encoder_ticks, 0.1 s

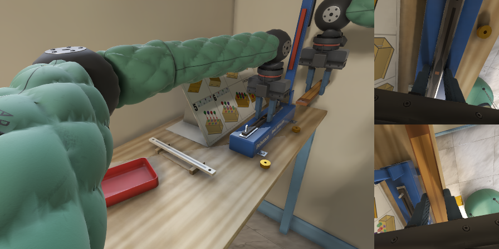R joints 109 42 -108 88 103 -85 93, 877 -268 140, 0 0 -100, -77 -64 0, 27. L joints 92 12 -91 76 92 -90 13, 874 -111 69, 0 0 -100, -77 -64 0, 27. Torso joints 453. Camera 304 197 369, 88 -10 -47, -13 -99 -5
3286,2529,821,3050,3225,1081,3109,27,3100,2188,1012,2910,3094,1027,2198,27,453

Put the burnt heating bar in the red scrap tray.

3286,2529,821,3050,3225,1080,3109,0,3100,2188,1012,2910,3094,1028,2198,0,453
